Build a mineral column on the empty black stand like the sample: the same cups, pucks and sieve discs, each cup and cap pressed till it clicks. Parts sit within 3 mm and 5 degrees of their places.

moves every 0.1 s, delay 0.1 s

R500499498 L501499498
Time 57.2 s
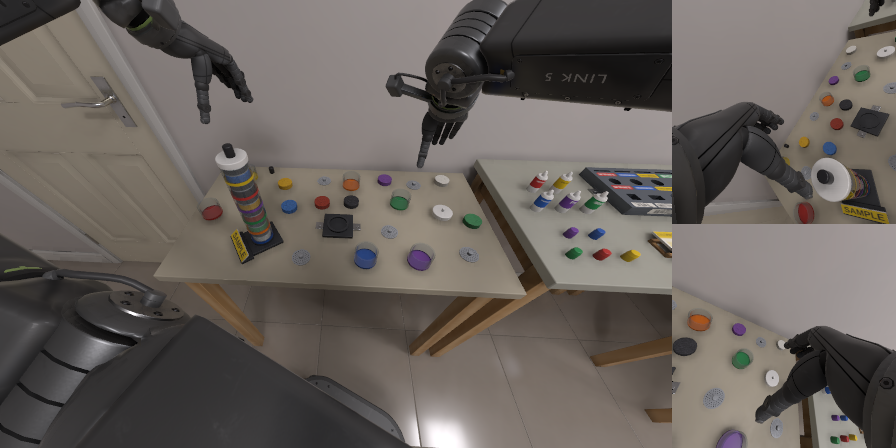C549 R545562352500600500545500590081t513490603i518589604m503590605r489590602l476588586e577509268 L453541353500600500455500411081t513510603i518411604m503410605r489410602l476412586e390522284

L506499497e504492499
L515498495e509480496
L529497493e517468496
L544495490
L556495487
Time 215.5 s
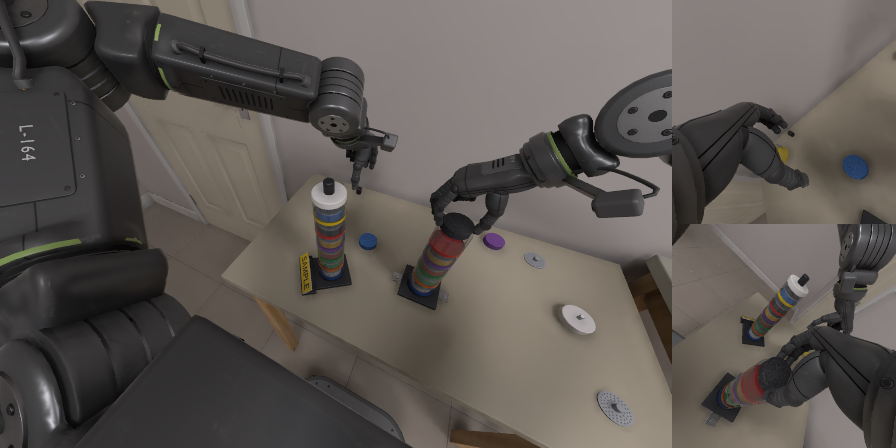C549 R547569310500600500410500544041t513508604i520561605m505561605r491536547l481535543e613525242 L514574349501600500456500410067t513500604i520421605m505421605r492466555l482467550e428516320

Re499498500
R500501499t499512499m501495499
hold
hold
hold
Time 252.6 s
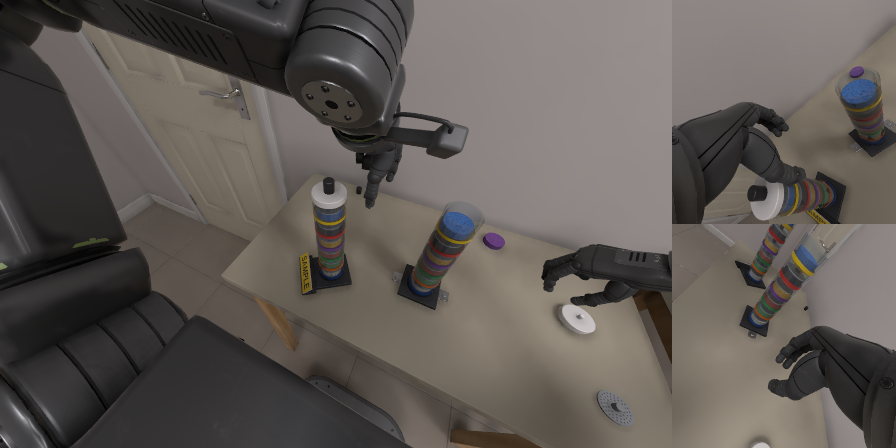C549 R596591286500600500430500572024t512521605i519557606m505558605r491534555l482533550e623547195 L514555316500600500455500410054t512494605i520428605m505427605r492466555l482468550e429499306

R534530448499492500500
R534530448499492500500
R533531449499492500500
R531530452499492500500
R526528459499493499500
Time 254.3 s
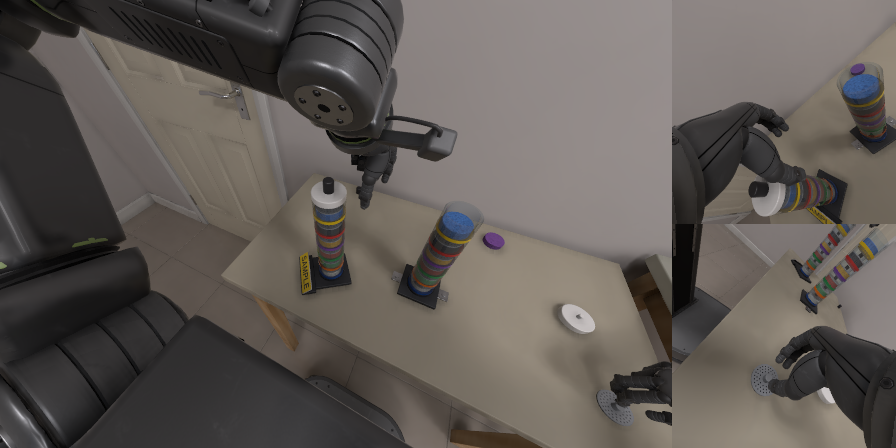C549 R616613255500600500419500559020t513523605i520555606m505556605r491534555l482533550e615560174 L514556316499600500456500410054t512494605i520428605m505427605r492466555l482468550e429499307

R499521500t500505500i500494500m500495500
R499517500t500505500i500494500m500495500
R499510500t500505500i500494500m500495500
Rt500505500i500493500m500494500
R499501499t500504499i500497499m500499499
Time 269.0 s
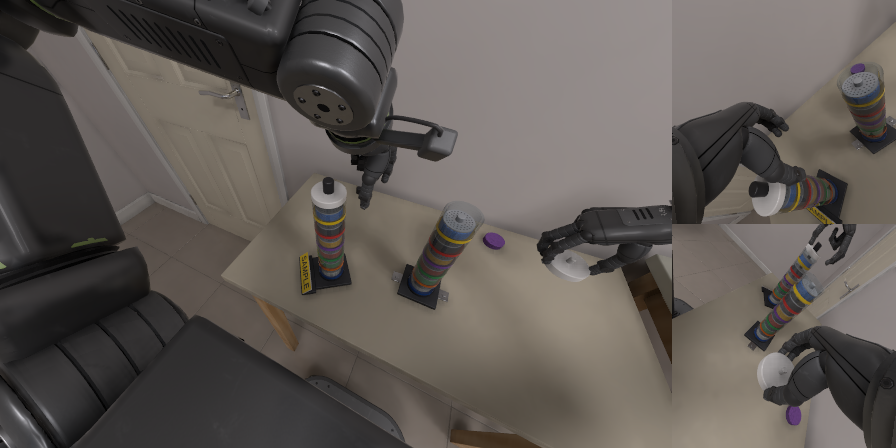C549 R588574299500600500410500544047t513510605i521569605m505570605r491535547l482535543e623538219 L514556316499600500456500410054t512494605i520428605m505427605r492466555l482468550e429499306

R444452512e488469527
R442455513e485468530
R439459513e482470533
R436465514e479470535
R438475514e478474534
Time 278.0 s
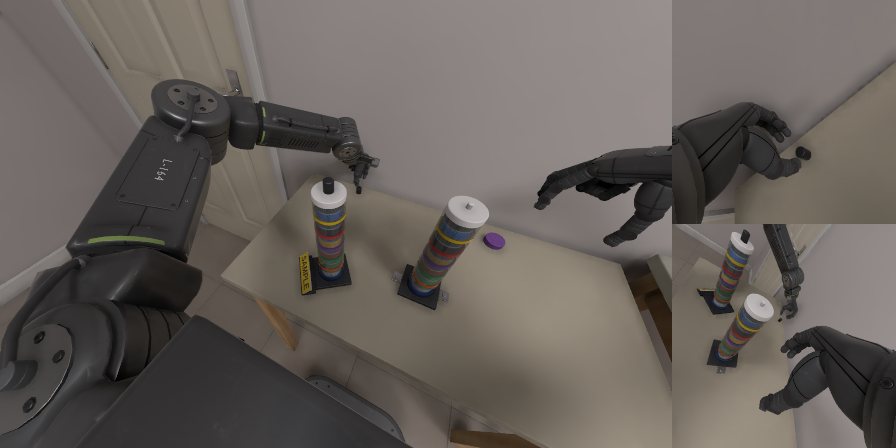C549 R579556300500600501444499583066t513500604i520578605m505579606r492534555l482533550e620525214 L518611392500600500456500410031t513482604i520438605m505438605r492466556l482467550e446541334

hold
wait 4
L500499498
hold
hold
hold
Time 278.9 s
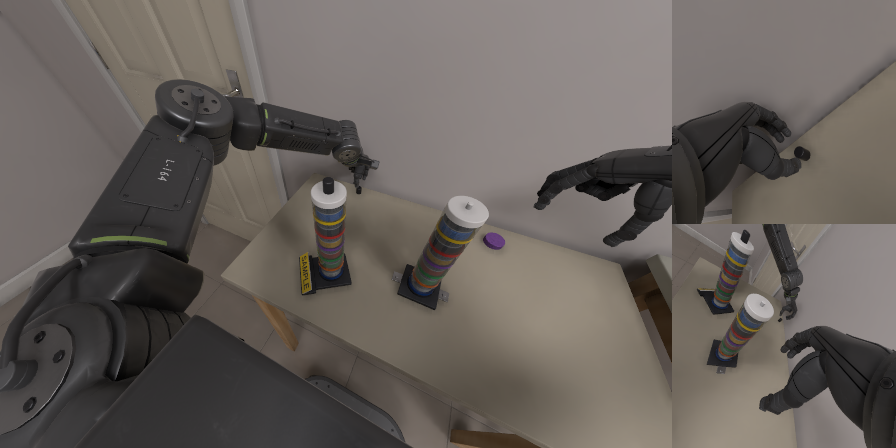C549 R579556300500600501444499583066t513500604i520578605m505579606r492534555l482533550e620525214 L518611392500600500456500410031t513482604i520438605m505438605r492466556l482467550e447541334

L500511499t500498500i500502500m500502500e502511502
L500521499t500496500i500505500m500504500e504520504
L500524499500501501500m500504500e503521503
L500519499t500497500i500505500m500504500
Lt500497500i500505500m500504500
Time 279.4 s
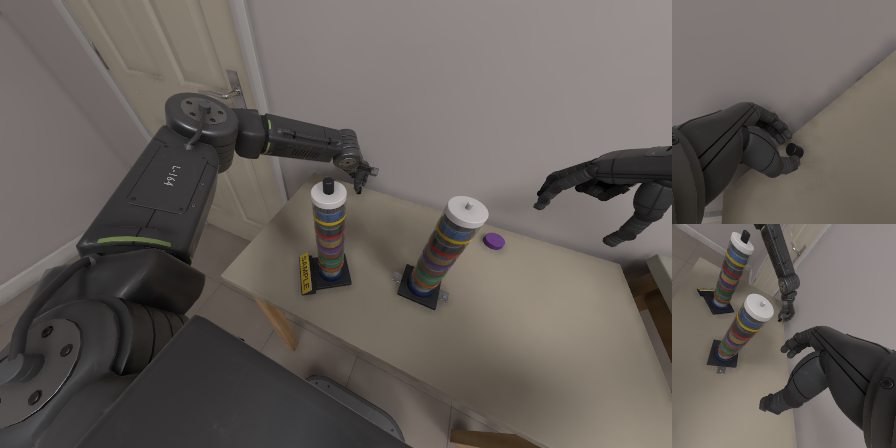C549 R579556300500600501444499583066t513500604i520578605m505579606r492534555l482533550e620525214 L519618392500600500456500410023t513479604i520444605m505443605r492466556l482467550e447546334

L499504499i500505500m500504500
Lt499497500i500505500m500504500
Lt499497500i500505500m500504500
Lt500497500i500505500m500504500
Lt500501500i500505500m500505500
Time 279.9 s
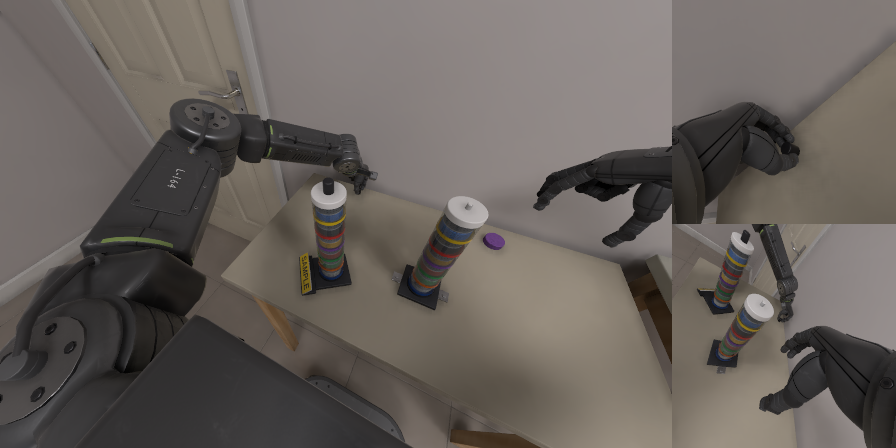C549 R579556300500600501444499583066t513500604i520578605m505579606r492534555l482533550e620525214 L518619392500600500456500410013t512476604i520451606m505448605r492466556l482467550e447547335

Lt500499500i500501500m500501500
Lt501493499i499502499m500501499r500500499l500500499
Lt501487497i499503498m500502498r500500497l501500498
Lt501486496i499506498m500505498
Lt501488496r500500498l501500498
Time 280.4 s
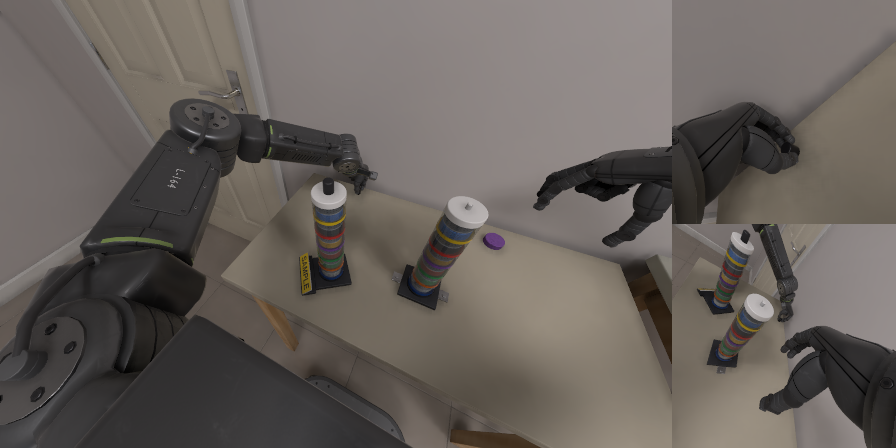C549 R579556300500600501444499583066t513500604i520578605m505579606r492534555l482533550e620525214 L518619392499600500456500410011t512474604i520451605m505449605r492466553l482467549e447547335

Li499508497m499507497r500500498l501500498
L500495498r500500498
L501487495500500499500r500500498l500500498
L504476487
L508465477t501487496i498505498m500506498r500500498l500500498
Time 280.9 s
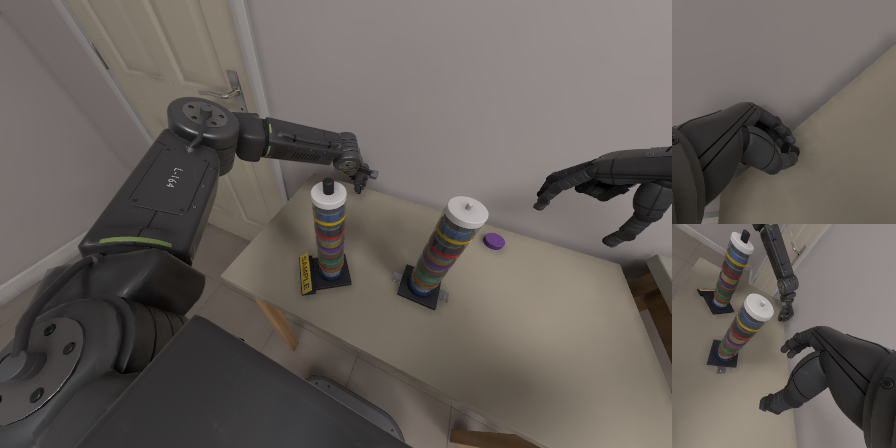C549 R579556300500600501444499583066t513500604i520578605m505579606r492534555l482533550e620525214 L519616390500600500456500410010t512474604i521453605m505450605r492466551l483467546e446546334

L511457468
L513451460r500500498l500499498e495470494
L515448455
L516447452
L517448450i499506498r500499499l500499499
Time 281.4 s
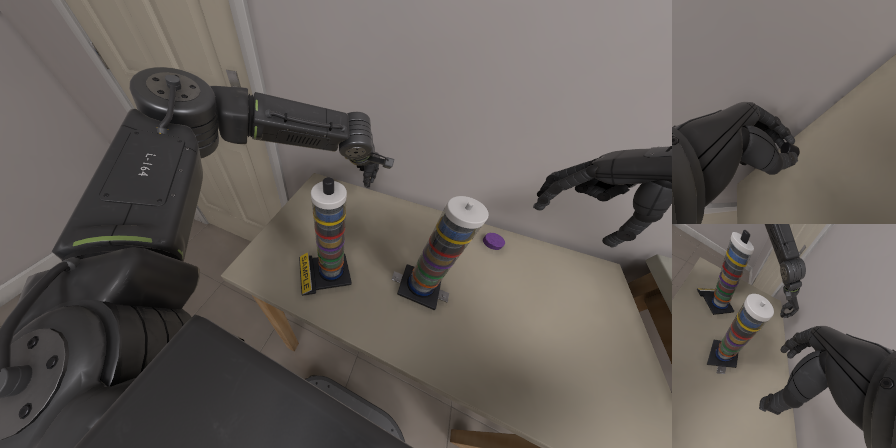C549 R579556300500600501444499583066t513500604i520578605m505579606r492534555l482533550e620525214 L524597375501600500456501410010t512474604i520452605m505450605r492466548l482466544e443534332

L517449449
L518450448e509468490
L518451447
L519452446r499499499l500499500
L519453446e517463483
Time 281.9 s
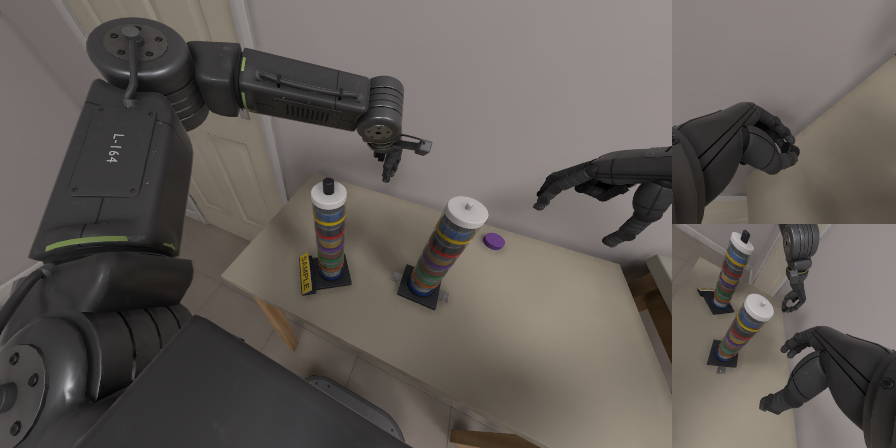C549 R579556301500600501444499583066t513500604i520578605m505579606r492534555l482533550e620525214 L532577355501600501456501410010t512474604i520452605m505450605r492465547l482465543e445522328

L519453445e520457477
L519454444e522451470
L519455444500499500500e522453468
L519457443e523454463
L519459443e523455458
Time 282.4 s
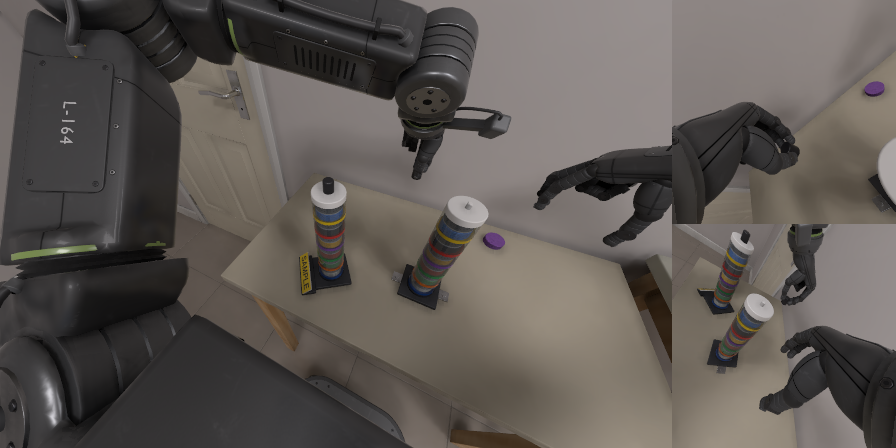C549 R579556301500600501444499583066t513500604i520578605m505579606r492534555l482533550e620525214 L540559333501600501456501410010t512474604i520452605m505450605r491465547l482465543e453504317

L519461441e523458455
L519467444e522468461
L517477449e521479470
L512490462e517488481
L507502477
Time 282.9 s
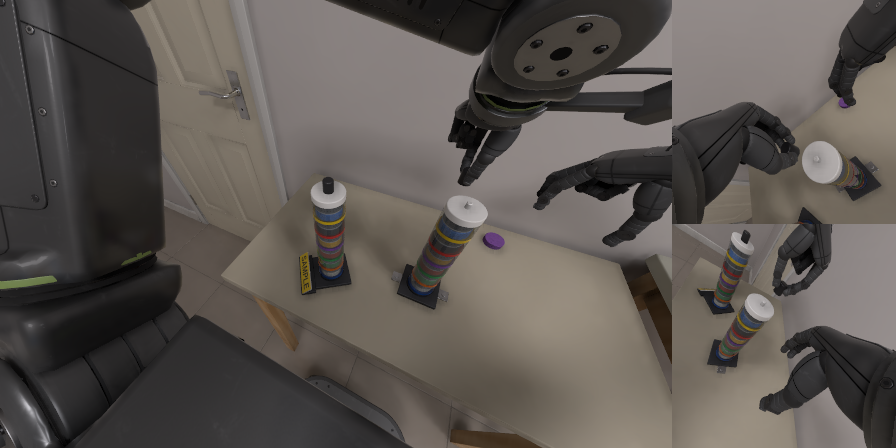C549 R579556301500600501444499583066t513500604i520578605m505579606r492534555l482533550e620525214 L547547312500600501457501410010t512474604i520452605m505450605r491465547l482465543e462491302

L502508489
L500508497
L499506499
hold
hold
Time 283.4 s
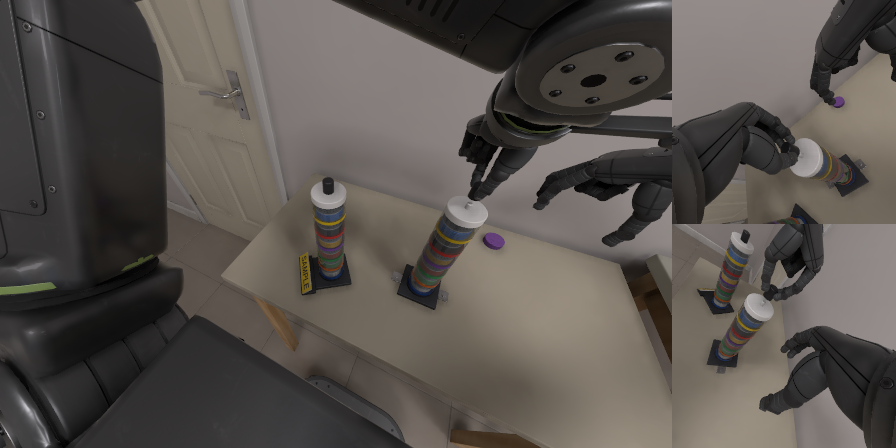C549 R579556301500600501444499583066t513500604i520578605m505579606r492534555l482533550e620525214 L548550309500600500456501410010t512474604i520452605m505450605r491465547l482465543e464491301

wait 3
L498499500
L497499500
hold
L497500500
L498500500
hold
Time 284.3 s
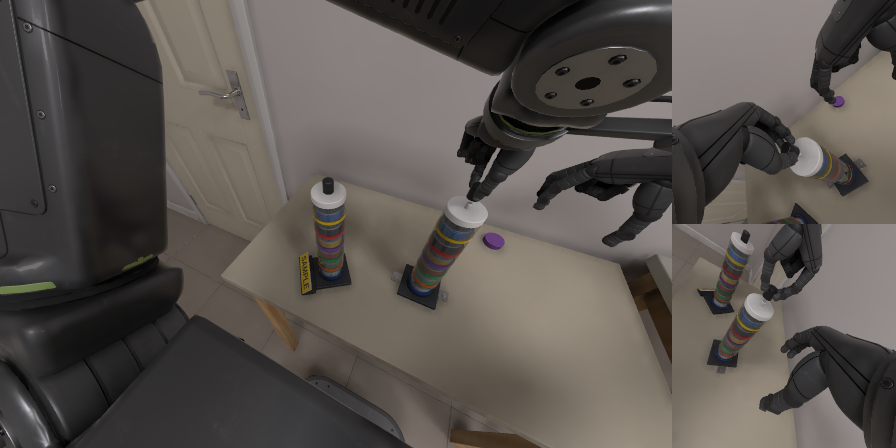C549 R579556301500600501444499583066t513500604i520578605m505579606r492534555l482533550e620525214 L548550309500600500456501410010t512474604i520452605m505450605r491465547l482465543e464491301

hold
L499501499
L499503499499501500500
L499506499
L498508499
L498509500500500500500
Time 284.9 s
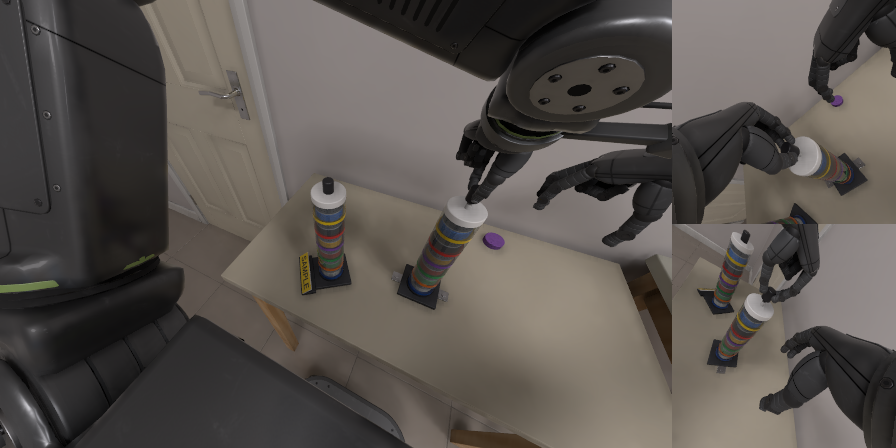C549 R579556301500600501444499583066t513500604i520578605m505579606r492534555l482533550e620525214 L548552309500600499456500410010t512474604i520452605m505450605r491465547l482465543e464491302

L498509499
L499507499
hold
L499502500
hold
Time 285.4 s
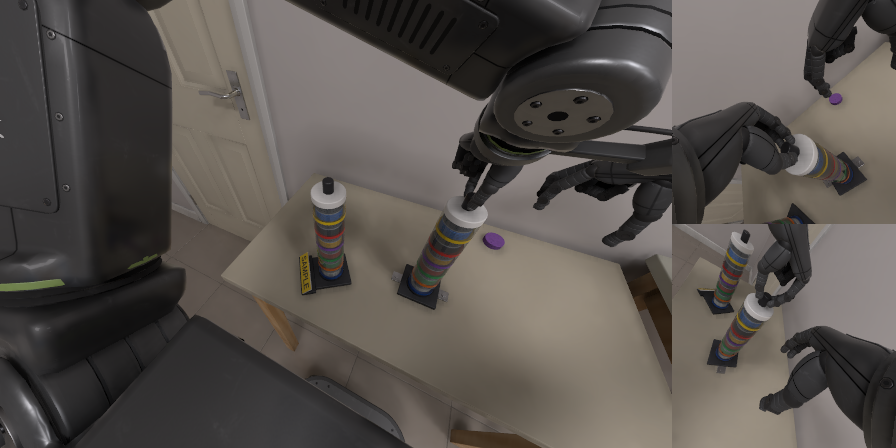C549 R579556301500600501444499583066t513500604i520578605m505579606r492534555l482533550e620525214 L548555309500600500456500410010t512474604i520452605m505450605r491465547l482465543e465492303

hold
L498498499t501491498i499505499m500505498r500499500
Lt500497499i500502499m500502499r500499500
L499497500t500501500i500499500m500499500r500501500
Lt500501500r500501500
Lt500501500i500498500m500498500
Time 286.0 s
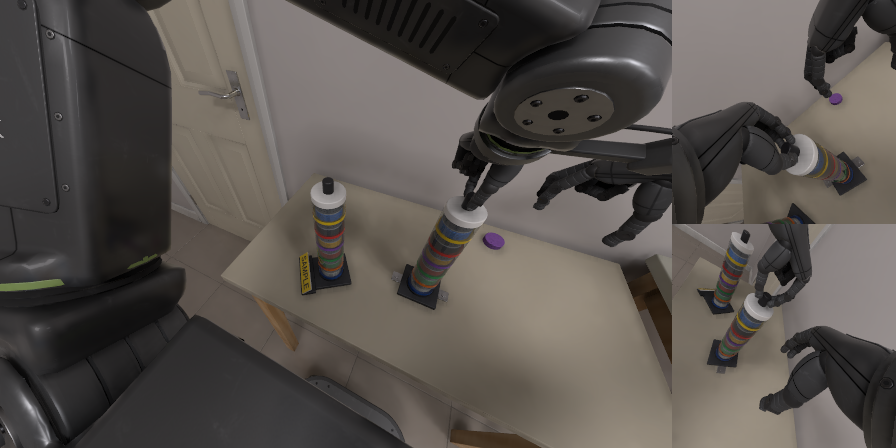C549 R579556301500600501444499583066t513500604i520578605m505579606r492534555l482533550e620525214 L548554309500600500456500410013t512475604i520451605m505449605r491465547l482465543e464492303

Lt500502500i500497500m500498500
L498500499t500506500i500492500m500493500r500500501l500501501
Lt500507500i500490500m500492500r500502502l500500502
Lt501504500r500501505l500501503
Ll501503503
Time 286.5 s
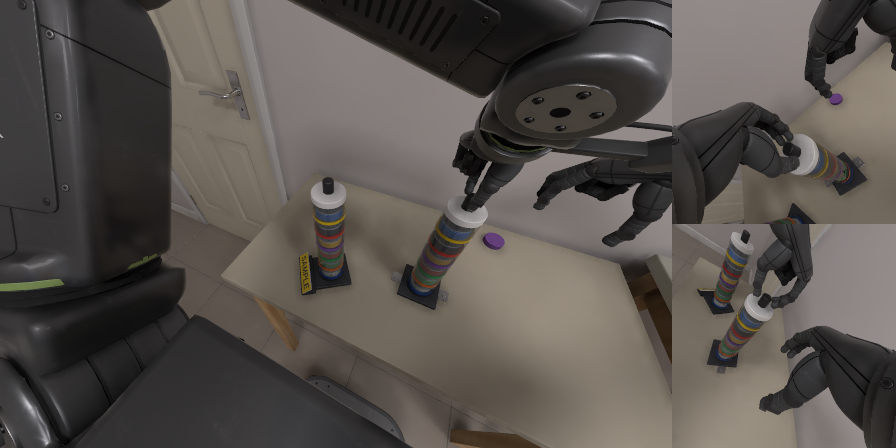C549 R579556301500600501444499583066t513500604i520578605m505579606r492534555l482533550e620525214 L548554309500600500456500410027t512482604i520442605m505441605r492466549l481465544e464492303

L499498499r500500503l501502504
L499492499r500500502
L499486501r500500502l500500502
L501486507501500500500
L503490514r500500502l500500501
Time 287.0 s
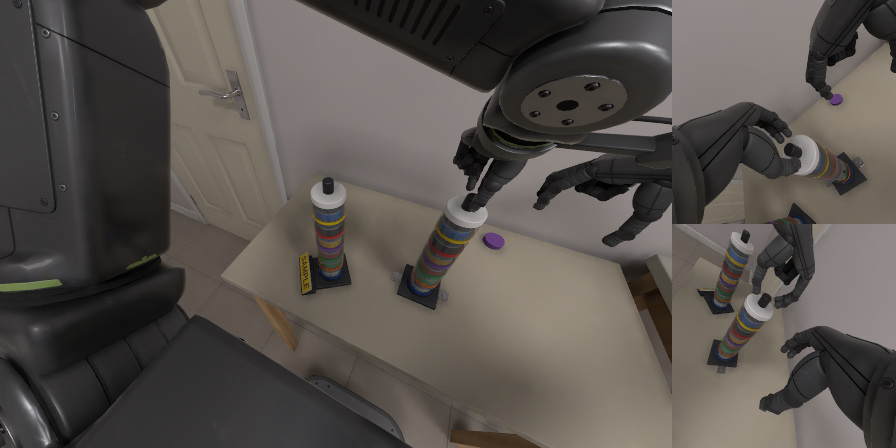C549 R579556301500600501444499583066t513500604i520578605m505579606r492534555l482533550e620525214 L548552309500600500456500410030t513482604i520440605m505439605r492466554l482467549e464492303

L503496517e503503503
L503500515
L501502509
L500503504
L499503501
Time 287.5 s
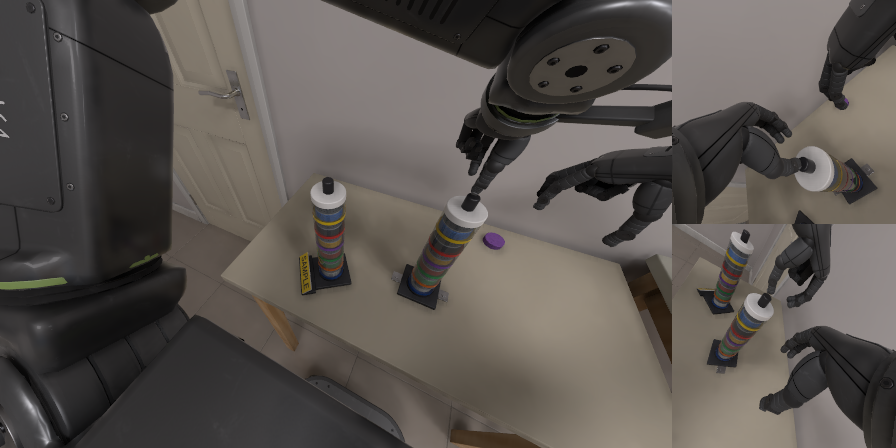C549 R579556301500600501444499583066t513500604i520578605m505579606r492534555l482533550e620525214 L550550315500600500456500410030t513482604i520440605m505439605r492466555l482467550e464492303

L499503499
hold
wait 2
L498502500
L497503500
L497505500
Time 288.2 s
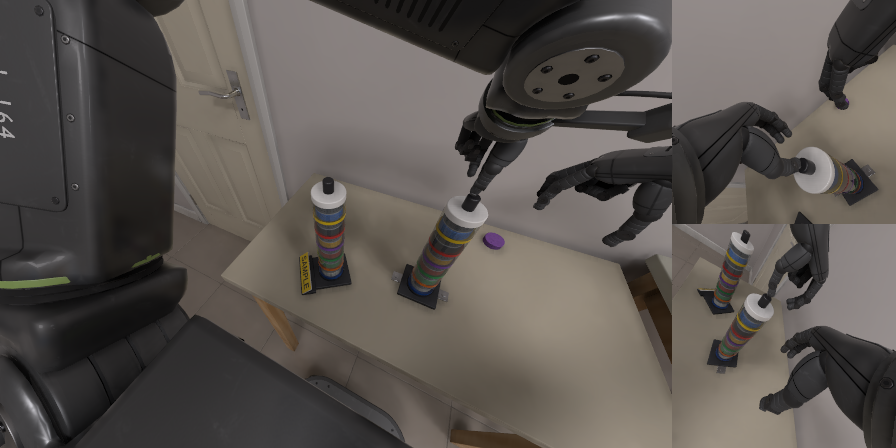C549 R579556301500600501444499583066t513500604i520578605m505579606r492534555l482533550e620525214 L550551315500600500456500410029t513482604i520440605m505439605r492466555l482467550e465493304

L498506499t500501501
L498507500
L499508500t499502501
L499509500t499503501
L499510500
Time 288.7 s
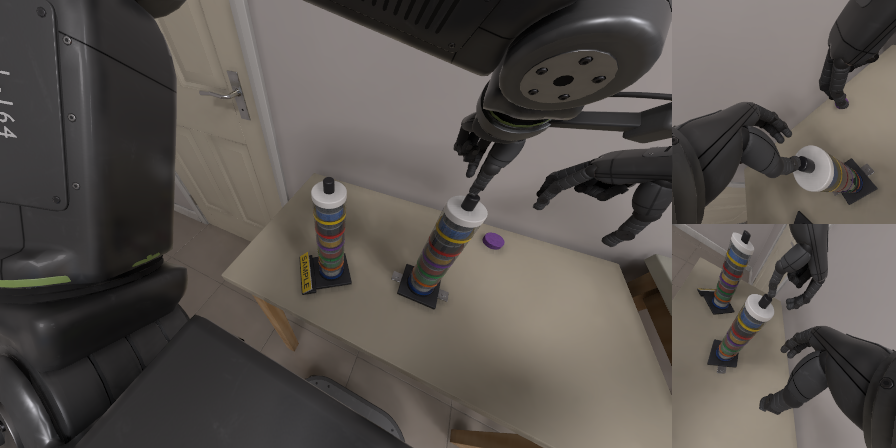C548 R579556301500600501444499583066t513500604i520578605m505579606r492534555l482533550e620525215 L550552315500600500456500410028t513480604i520440605m505439605r492466555l482467550e465493305

Lt499504501
hold
Lt499505501
hold
Lt499505501
Lt500505502
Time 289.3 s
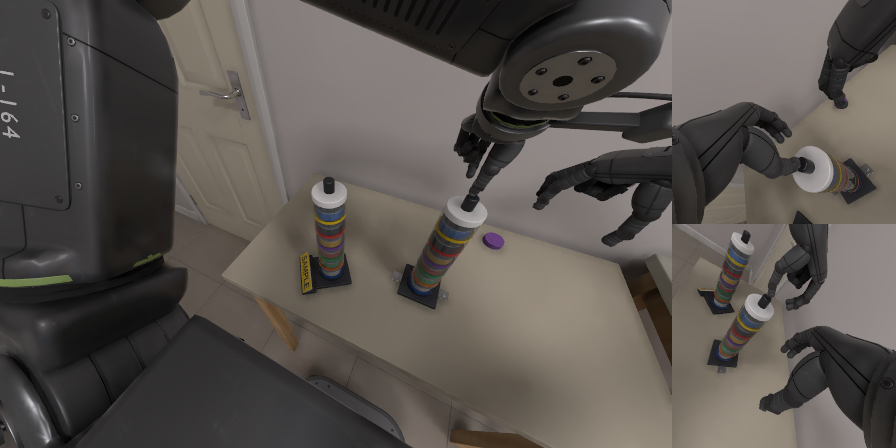C548 R579556301500600501444499583066t513500604i520578605m505579606r492534555l482533550e620525215 L550552315500600499456499410029t512481604i520440605m505439605r492466555l482467550e465493305

L498507500
L498502500t500505501
L498498500
L498493500t499506501
L498490499
Lt500501500
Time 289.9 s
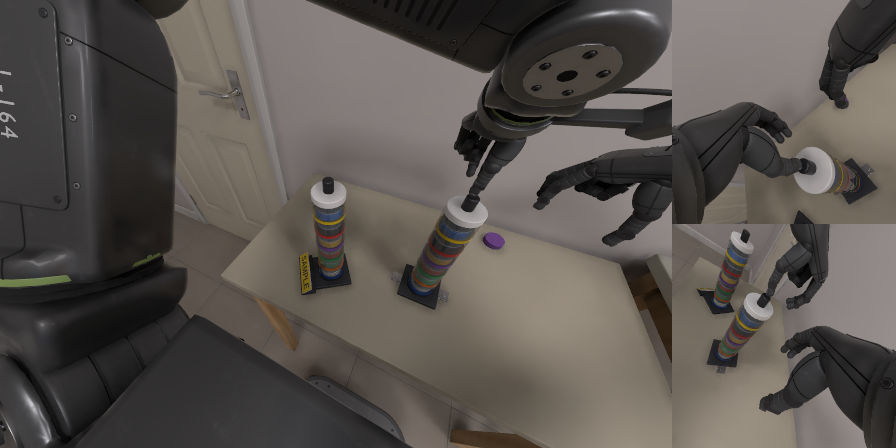C549 R579556301500600501444499583066t513500604i520578605m505579606r492534555l482533550e619525214 L550551315500600500456500410034t512486606i520440605m505439605r492466555l482467550e464493304

Lt500496499
hold
Lt500497499
hold
L498499500t500502500i500497500m501498500
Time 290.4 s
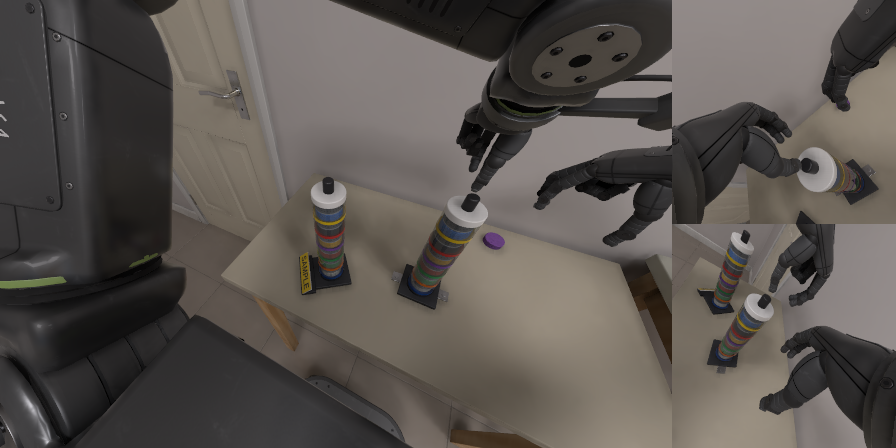C549 R579556301500600501444499583066t513500604i520578605m505579606r492534555l482533550e620525214 L550549315500600500456500410030t512482605i520440605m505439605r492466555l482467550e464492304

L493494500t500508500i500492500m501492500
L486488501499500500500t500513500i500487500m500487500
L473485503t500512500i500488500m500488500e473497500
L459485505
L446487507
